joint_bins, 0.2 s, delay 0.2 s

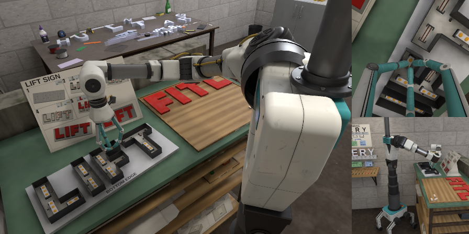R joints 52 43 -51 89 -117 100 67, 542 -215 905, -1 1 -100, -84 54 1, 10, tips 0 -12 200, 11 6 200, -9 5 200. Torso joints 433. Base. Camera 98 352 1549, 23 -76 -60, -96 -27 -3

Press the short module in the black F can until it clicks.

128 128 128 128 128 127 128 0 128 131 128 128 128 128 129 127 128 128 128 128 128
